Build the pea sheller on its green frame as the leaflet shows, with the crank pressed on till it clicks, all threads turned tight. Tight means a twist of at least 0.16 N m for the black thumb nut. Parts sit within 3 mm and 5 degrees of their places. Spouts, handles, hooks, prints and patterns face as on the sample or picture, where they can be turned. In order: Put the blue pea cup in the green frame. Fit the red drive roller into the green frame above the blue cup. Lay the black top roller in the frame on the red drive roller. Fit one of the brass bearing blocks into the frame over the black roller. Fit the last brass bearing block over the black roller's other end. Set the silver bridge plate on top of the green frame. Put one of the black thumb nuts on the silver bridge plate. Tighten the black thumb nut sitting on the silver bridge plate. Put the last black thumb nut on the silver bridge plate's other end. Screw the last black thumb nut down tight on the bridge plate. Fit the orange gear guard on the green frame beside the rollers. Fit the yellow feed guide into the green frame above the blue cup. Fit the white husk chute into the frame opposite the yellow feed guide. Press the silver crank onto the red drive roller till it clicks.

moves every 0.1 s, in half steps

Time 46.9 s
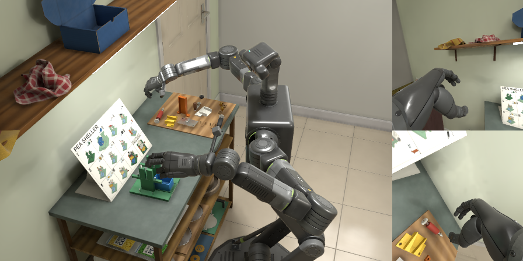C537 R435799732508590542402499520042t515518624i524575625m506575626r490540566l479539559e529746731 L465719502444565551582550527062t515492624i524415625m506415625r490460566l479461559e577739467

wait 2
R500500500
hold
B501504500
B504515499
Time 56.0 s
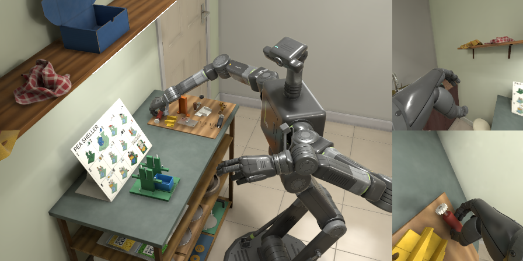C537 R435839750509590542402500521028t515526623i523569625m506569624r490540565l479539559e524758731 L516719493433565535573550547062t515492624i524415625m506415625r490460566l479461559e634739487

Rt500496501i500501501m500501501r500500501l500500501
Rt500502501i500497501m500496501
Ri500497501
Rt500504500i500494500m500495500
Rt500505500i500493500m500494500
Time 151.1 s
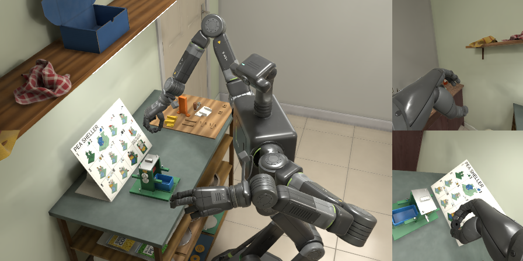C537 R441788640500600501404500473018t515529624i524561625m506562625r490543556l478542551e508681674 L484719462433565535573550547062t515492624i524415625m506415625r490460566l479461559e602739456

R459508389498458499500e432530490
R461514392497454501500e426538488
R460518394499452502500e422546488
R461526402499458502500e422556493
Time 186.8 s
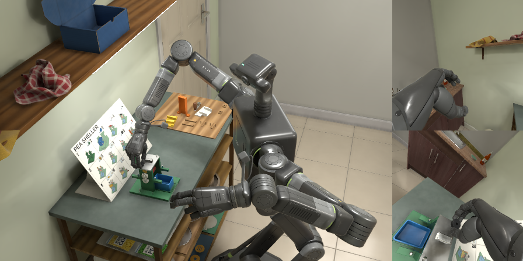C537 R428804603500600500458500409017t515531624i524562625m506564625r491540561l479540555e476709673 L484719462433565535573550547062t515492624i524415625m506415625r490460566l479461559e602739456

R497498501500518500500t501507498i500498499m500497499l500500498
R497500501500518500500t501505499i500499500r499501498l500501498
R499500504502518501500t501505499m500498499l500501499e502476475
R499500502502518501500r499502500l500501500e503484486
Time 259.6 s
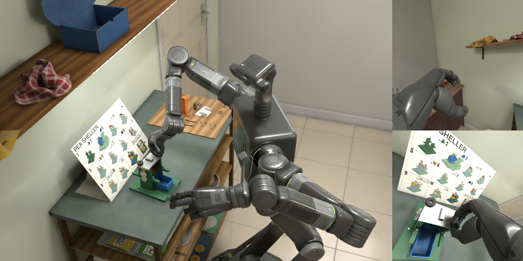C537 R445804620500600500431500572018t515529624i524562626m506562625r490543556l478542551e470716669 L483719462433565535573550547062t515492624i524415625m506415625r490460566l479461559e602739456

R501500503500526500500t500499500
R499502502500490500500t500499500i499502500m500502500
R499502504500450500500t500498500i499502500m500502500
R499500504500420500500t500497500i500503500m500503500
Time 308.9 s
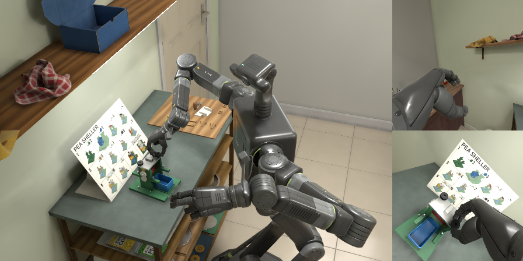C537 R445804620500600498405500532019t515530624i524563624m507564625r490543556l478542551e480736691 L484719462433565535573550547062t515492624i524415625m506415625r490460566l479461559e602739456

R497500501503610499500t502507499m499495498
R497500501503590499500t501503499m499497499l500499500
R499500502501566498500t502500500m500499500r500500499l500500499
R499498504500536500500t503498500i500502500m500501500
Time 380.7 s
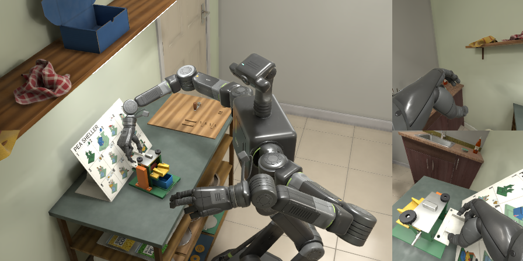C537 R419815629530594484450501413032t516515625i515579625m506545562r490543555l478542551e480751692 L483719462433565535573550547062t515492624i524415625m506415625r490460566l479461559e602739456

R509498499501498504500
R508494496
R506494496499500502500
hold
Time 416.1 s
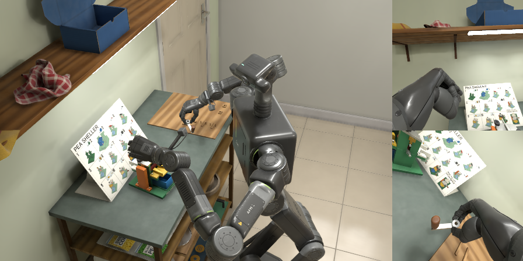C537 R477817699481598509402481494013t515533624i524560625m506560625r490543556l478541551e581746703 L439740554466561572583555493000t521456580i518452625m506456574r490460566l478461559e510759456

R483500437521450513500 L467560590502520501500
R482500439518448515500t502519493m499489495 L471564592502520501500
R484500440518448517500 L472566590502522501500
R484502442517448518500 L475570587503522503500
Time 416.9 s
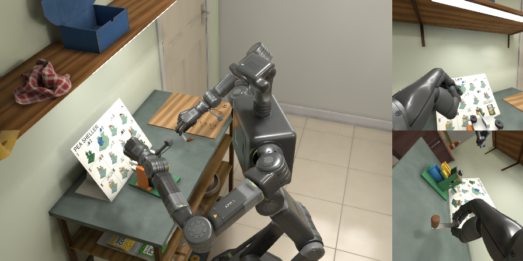C537 R469818676448585506440469426013t515532624i524560625m506560625r490543556l478541551e564734710 L431770592490559580576557468000t521456580i518452625m506456574r490460566l478461559e492773478

R482504454506448525500e424486519 L497588573502524501500e456454542
R481504456504448525500 L501592566502520501500e456446544
R481504458502448526500 L502594556502516501500e458454549
R482504460500450525500 L507592547502510501500e475504551
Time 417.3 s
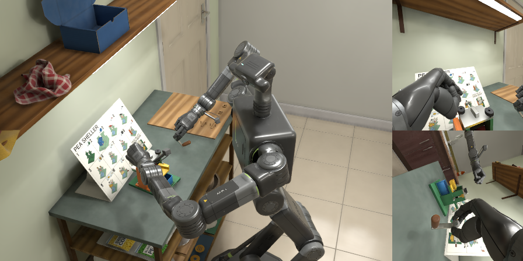C537 R465819668436576490471464411013t515532624i524560625m506560625r490543556l478541551e550733714 L431786604500558582571557460000t521456580i518452625m506456574r490460566l478461559e484764486

R481506462500448525500 L509586537
R480504466497448527500 L512568527
R482506466494448525500 L509552516
R481506468490450524500 L505534510
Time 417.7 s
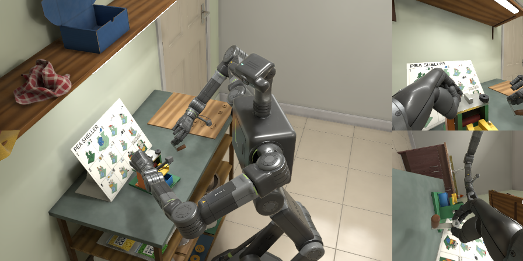C537 R460820660432562462515460409013t515532624i524560625m506560625r490543556l478541551e537739715 L433801611501557582570558459000t521456580i518452625m506456574r490460566l478461559e484773493

R479508470490450522500 L504526506
R477508473489450521500 L503516503
R477506475487448521500
R477506475482448521500
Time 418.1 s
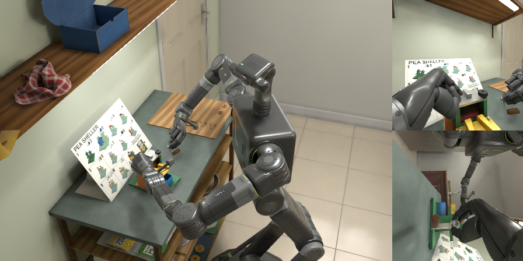C537 R456821654442548435550458424013t515532624i524560625m506560625r490543556l478541551e523749714 L433804612501557582570558459000t521456580i518452625m506456574r490460566l478461559e484775494

R475508475481450519500
R474508472482452517500
R471508467483456513500
R470510463488468511500
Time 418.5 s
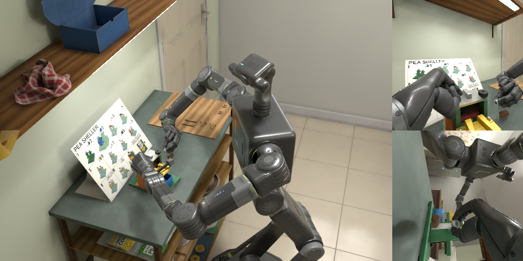C537 R451823648461533414575457450013t515532624i524560625m506560625r490543556l478541551e506761708 L433804611501557582570558459000t521456580i518452625m506456574r490460566l478461559e484775494

R470510458494484506500
R476508465
R486504474500500500500
R494502485
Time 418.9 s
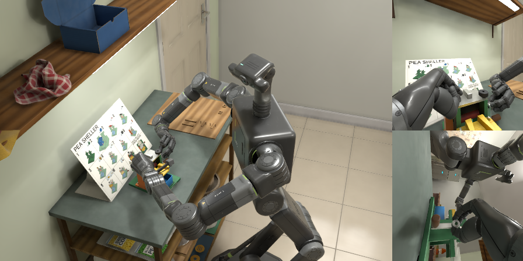C537 R447825641465531412578457454013t515532624i524560625m506560625r490543556l478541551e498767703 L433804611501557582570558459000t521456580i518452625m506456574r490460566l478461559e484776494

hold
hold
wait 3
R504496499
R507496498 L504498495
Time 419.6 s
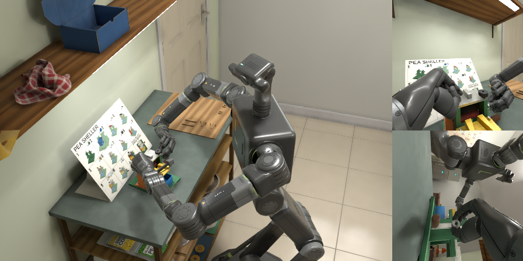C537 R447825641464531412578457454013t515532624i524560625m506560625r490543556l478541551e498767703 L433804611501557582570558459000t521456580i518452625m506456574r490460566l478461559e484775494

hold
hold
R503498499t500519494
hold
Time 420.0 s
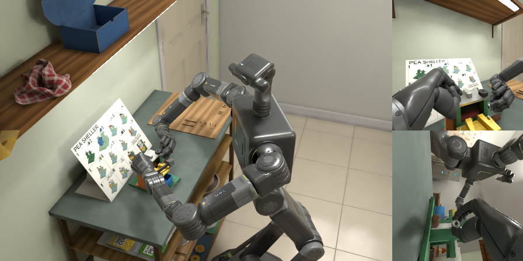C537 R447825641464531412578457454013t515532624i524560625m506560625r490543556l478541551e499767703 L433804611501557582570558459000t521456580i518452625m506456574r490460566l478461559e484775494

hold
R503496497497498501500e495496496
R505494497497496501500
R504492495497494503500
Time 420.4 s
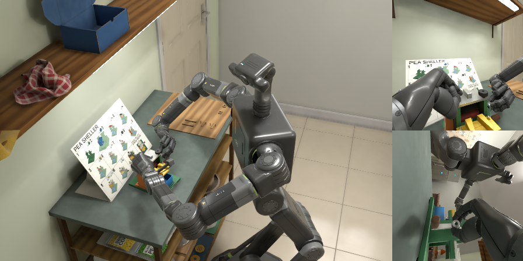C537 R448825641466530411579457455013t514532624i524560625m506560625r490543556l478541551e498766703 L433804611501557582570558459000t521456580i518452625m506456574r490460566l478461559e484775494

R504494495
R501494492499496502500
R499496491
R497496491
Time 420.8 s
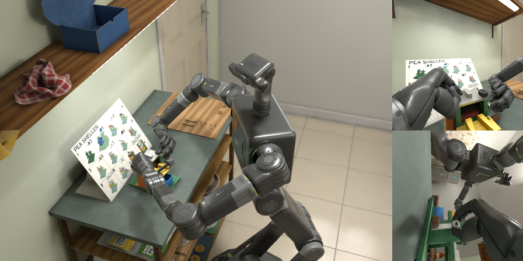C537 R447824640467529410580458458013t514532624i524560625m506560625r490543556l478541551e497767702 L433804611501557582570558459000t521456580i518452625m506456574r490460566l478461559e484775494

R497496491
R499496491
R499498491
hold
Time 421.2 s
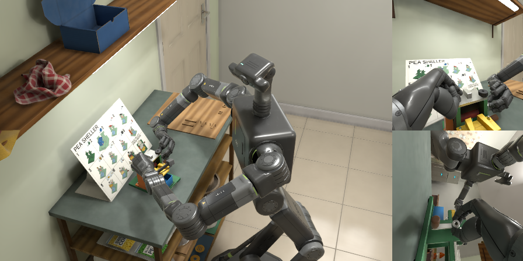C537 R447824639467529410580458458013t514532624i524560625m506560625r490543556l478541551e496767702 L433804611501557582570558459000t521456580i518452625m506456574r490460566l478461559e484775494

R499498496
hold
hold
R499498496498500499500 L504500501
R498498493497500497500t503530488i497484494m500485493 L505504504
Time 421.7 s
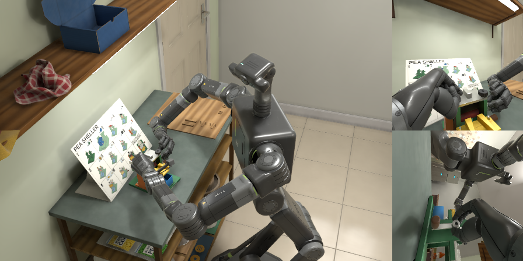C537 R446824638467529410580458458013t514532624i524560625m506560625r490543556l478541551e496767701 L433804611501557582570558459000t521456580i518452625m506456574r490460566l478461559e484775494

R497498491497500497500t505537482i497480492m499481490 L508508507
R497498491497500495500t505538481i497480491 L508508507
R497496491497500495500t505538481i496480491m501479489 L508508507
R497496491497500497500i495480490 L506506506
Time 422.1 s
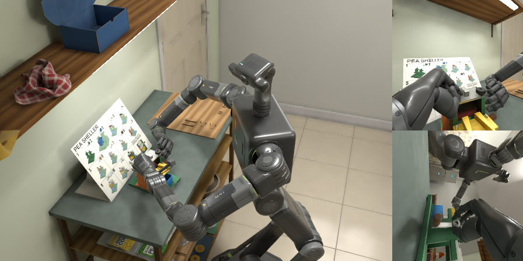C537 R445824637469527409578454459010t515534624i524560625m503559625r490543556l478541551e494769700 L435807613501557582570558459000t521456580i518452625m506456574r490460566l478461559e485779495

R498498489 L508506507
R495500484 L508504509
R495500484501500498500i490483492m497477487 L511504512
R494500481 L512504515
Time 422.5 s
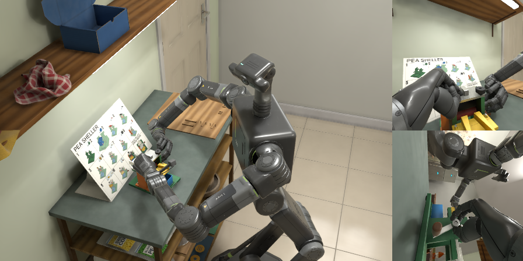C537 R444824636468527409578453459009t511536623i528557624m507562626r490543556l478541551e494769699 L435807613500557582571558459000t521456580i517453624m506456574r490460566l478461559e486781496

R491498478t509535483 L515506518
R488496473t509536481i493483493m498478489 L518508521
R487496470 L521510526i499499500
R484496465 L522512529
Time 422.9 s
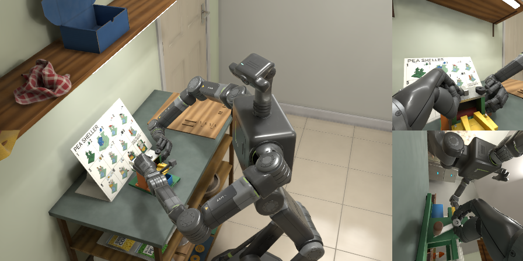C537 R444824635469527409578453459010t511537623i526559625m508563626r490543556l478541551e493770699 L434807614499557582571559460000t521456580i517453624m506456574r490460566l478461559e488784496

hold
Li499498501
hold
hold
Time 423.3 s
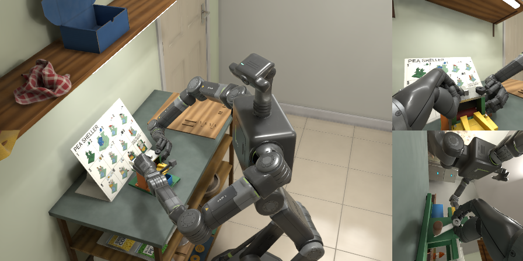C537 R444824635469527409578453459010t511537622i527560626m508564625r490543556l478541551e493770698 L434807613498557582571559460000t521456580i517453624m506456574r490460566l478461559e488784496

R490496473 L520510523i500499500
R492496478 L515510518
R495496484 L511508512i500501500
R498496489 L505506504i500499500
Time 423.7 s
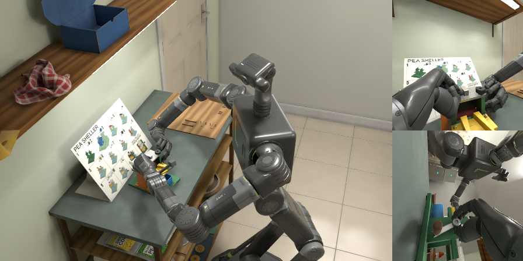C537 R444824635469527409578453459010t511537622i527560626m508564626r490543556l478541551e493770699 L434807613499557582570559460000t521456580i517452624m506456574r490460566l478461559e487782496

R499498496 L501504498i500500501
R503498499 L496502492i500501500
R506498502
R507498504 Li499500500
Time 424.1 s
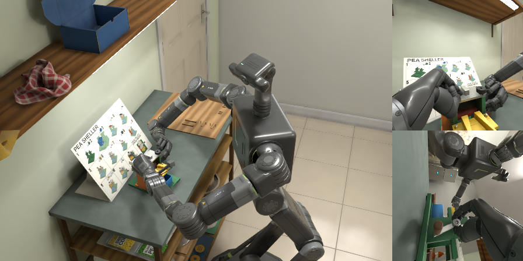C537 R444824635468526409578453459010t510537622i526560626m508564626r490543556l478541551e493770699 L434807613501557582570558459000t521456580i517452625m506456574r490460566l478461559e484777496

R508498509
R508498509
R508498509
Li500501500
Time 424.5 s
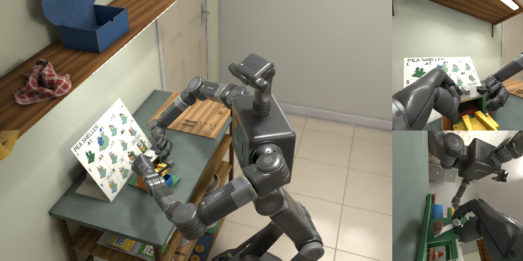C537 R444824636468526409578453459010t510537622i526561626m508564626r490543556l478541551e494770699 L434807612501557582570558459000t521456580i517451625m506456574r490460566l478461559e484777496

hold
hold
hold
hold
hold
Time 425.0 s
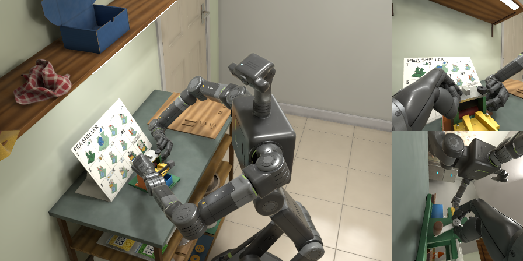C537 R444824636468526409578453459010t510537622i526561626m508564626r490543556l478541551e494770699 L434807613501557582570558459000t521456580i517451625m506456574r490460566l478461559e484777496

R505498504497500491500 Li500502499
R504498501491500482500t510535482i494479491m496475488
R502500501489500477500 Li500503499
R502500501487500477500
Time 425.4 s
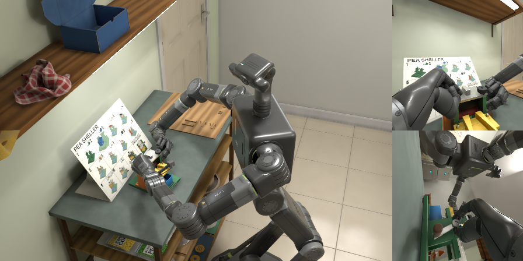C537 R445824637471524407572442462011t510536623i523561626m510563626r490543556l478541551e493772698 L434807613501557582570558459000t521456580i517451625m506456574r490460566l478461559e484777496

R501500498487500477500 Li500501500
R501500496487500477500 Li500503499
R499500496487500477500t511537480m495477488
R499500496486500478500
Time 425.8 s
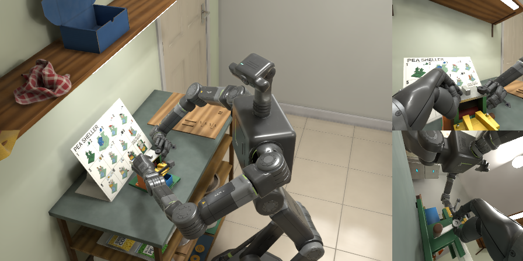C537 R444824636474520405562428468011t510536623i523561626m510563626r490543556l478541551e491776695 L434807613501557582570558459000t521456580i517452625m506456574r490460566l478461559e484777496

R499500496492500487500
hold
hold
hold
R501500496500500500500t508529487i498484494m496481491 L499494491
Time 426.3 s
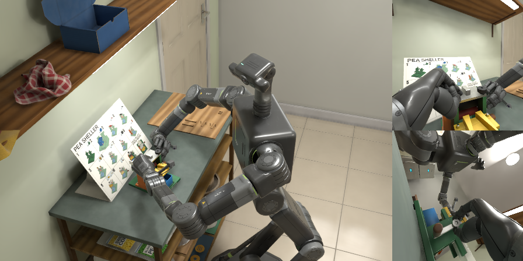C537 R444824636475518405558425470011t510536623i523561626m510563626r490543556l478541551e491778694 L434807613501557582570558459000t521456580i517452625m506456574r490460566l478461559e484777496

Rt503510497i500494498m498494498 L496486486
Rt500499500i500501500m501500500 L492476480
Ri499501500m501501500 L492470480i500499500
Rt500498500i499501500m501501500 L491462482
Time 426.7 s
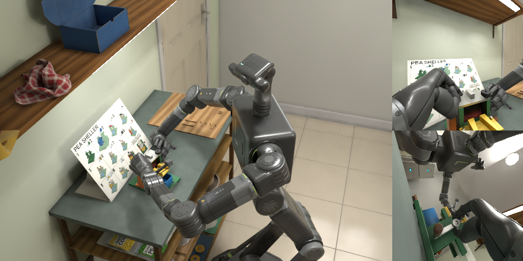C537 R444824636475518405558424470015t510534623i524563627m509565626r490543556l478541551e491778693 L432803609501557582570558459000t521456580i518454624m506456574r490460566l478461559e483772494

R503498497t500498500i499502500m501502500 L498456489
R504498499503498505500t501494500i499505499m500505499r500499501l500499501 L500446494
R507496504507498511500t502495501i499503499m499502499r500499502l501498502 L501438496i500498501
R509494510512500521500t504492501i500506499m498506499r500498506l501498505e503474516 L501446498
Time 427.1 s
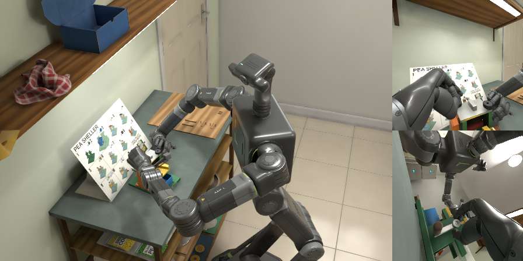C537 R445824636475519405562428469024t511529624i523567626m509569626r490542558l479540552e491777694 L431793608501557582570558459000t521456580i518454624m506456574r490460566l478461559e483767491

R512494515518500529500t504493501m498504500 L504460499
R515494518520500534500m498503500r500499503 L504478499
R515494518521500537500m499500500r500500502l500500502
R514494515519500532500m499499500r500500502
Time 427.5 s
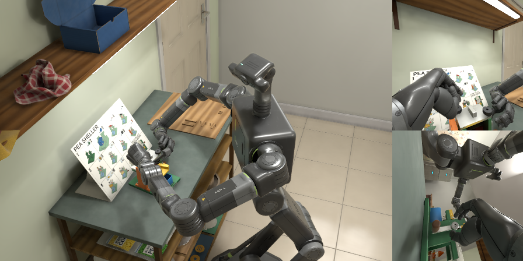C537 R447824640469526408576449460034t514523624i523571625m507572625r490541562l479539556e494770699 L431789608501557582570558459000t521456580i518453624m506456574r490460566l478461559e483766490

R512494515515500524500l500500502
R513496517510500514500r500500502
R517494518r500500502l500500502
R521482518
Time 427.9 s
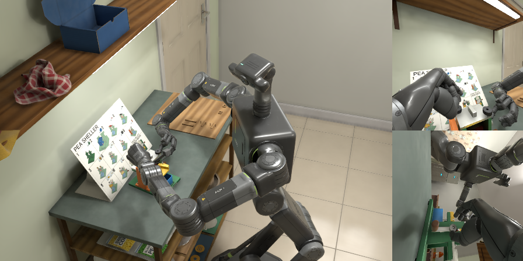C537 R449824643467528410580458457034t514523624i523571625m506571625r490541565l478539558e498766703 L431789608501557582570558459000t521456580i518453624m506456574r490460566l478461559e483766490

R525466513r500499501
R530450510r500499501
R533444509
R529450508
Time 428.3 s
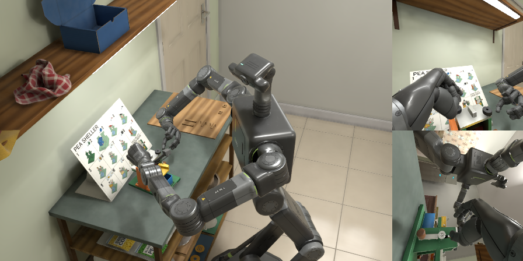C537 R454816646467528410580458457034t514523624i523571625m506571625r490540566l478539559e505760708 L431789608501557582570558459000t521456580i518453624m506456574r490460566l478461559e483766490

R521464505
R512480502
hold
hold
hold
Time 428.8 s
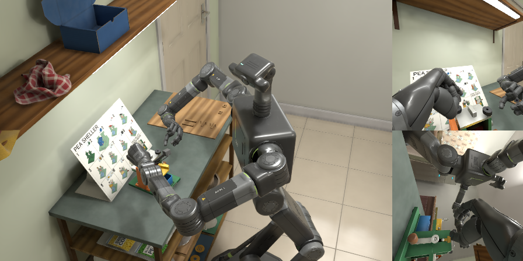C537 R457811647467528410580458457034t514523624i523571625m506571625r490540566l478539559e509757710 L431789608501557582570558459000t521456580i518453624m506456574r490460566l478461559e483766490

hold
L512500496
L524502491
L546506484
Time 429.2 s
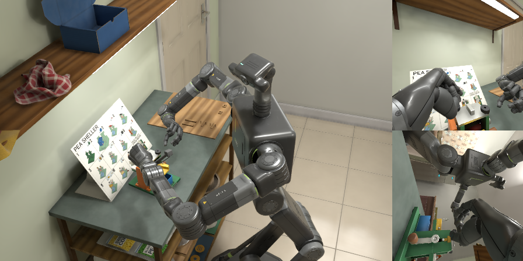C537 R457811647467528410580457457034t514523624i523571625m506571625r490540566l478539559e508757710 L433790608501557582570558459000t521456580i518453624m506456574r490460566l478461559e484769489

R503496497 L563508475
L582512469
L590514465
L587514466
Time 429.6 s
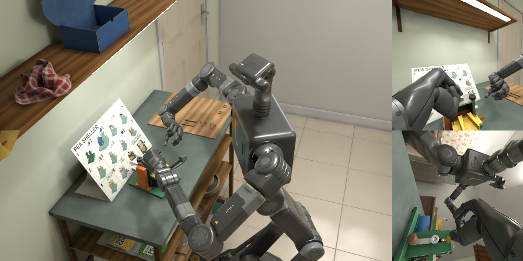C537 R457811647467528410580458457034t514523624i523571625m506571625r490540566l478539559e509757710 L449793602501558582570558459000t521456580i518453624m506456574r490460566l478461559e497788483

L577512471
L555506481
L536504487
L517502493
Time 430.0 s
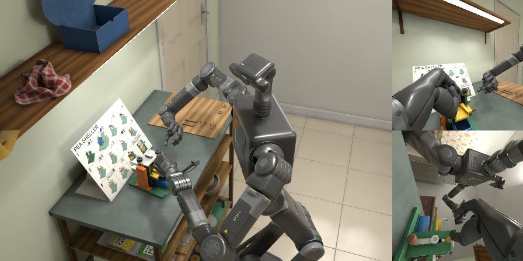C537 R457811647467528410580458457034t514523624i523571625m506571625r490540566l478539559e509757710 L459794598501557582570558459000t521456580i518453624m506456574r490460566l478461559e507795479

hold
hold
hold
L501498498
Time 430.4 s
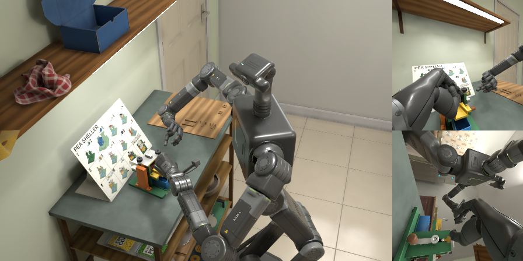C537 R457811647467528410580458457034t514523624i523571625m506571625r490540566l478539559e508757710 L459794598501557582570558459000t521456580i518453624m506456574r490460566l478461559e508796478

hold
hold
hold
hold
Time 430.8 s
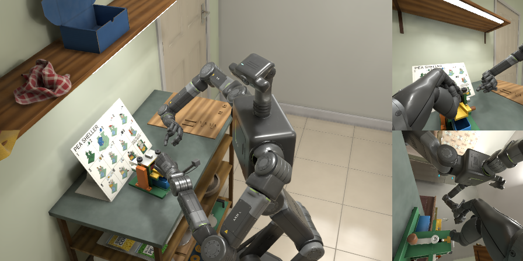C537 R457811647467528410580458457034t514523624i523571625m506571625r490540566l478539559e508757710 L459794598501557582570558459000t521456580i518453624m506456574r490460566l478461559e508795478

done
